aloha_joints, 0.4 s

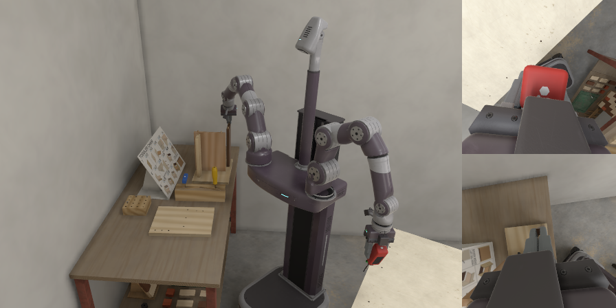R joints 111 31 16 78 -19 31 35, -178 -692 1061, -31 -33 -89, -73 68 0, 6. L joints 84 4 47 107 0 22 -34, 89 480 943, 0 0 -100, 77 -64 0, 46. Torso joints 749. Base. Camera 1192 934 1908, -58 -68 -45, -76 65 0
[1.471, 0.072, 0.818, 1.859, 0.008, 0.393, -0.598, 0.49, 1.946, 0.546, 0.282, 1.364, -0.330, 0.536, 0.619, 0.06, 0.749, 0.000, 0.000, 0.000]

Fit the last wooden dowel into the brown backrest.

[1.472, 0.066, 0.816, 1.864, 0.010, 0.394, -0.601, 0.38, 1.946, 0.564, 0.289, 1.356, -0.339, 0.524, 0.629, 0.00, 0.748, 0.000, 0.000, 0.000]
